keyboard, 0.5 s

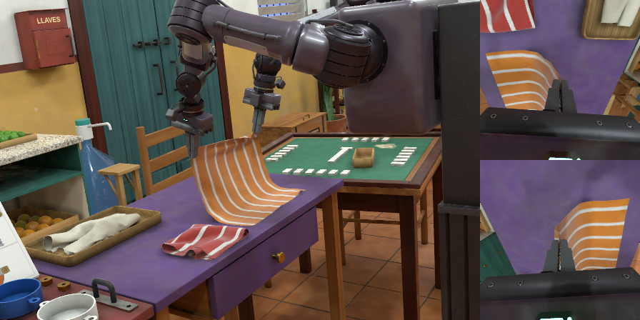R 17 341 1771, -26 96 3, 79 23 -57, 2. L -168 340 1518, -12 96 24, -78 -24 57, 2. Base. Camera 1341, -3 24 97, 99 11 0

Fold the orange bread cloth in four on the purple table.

R> a2 w1 x2 L> a2 f1 w1 x1
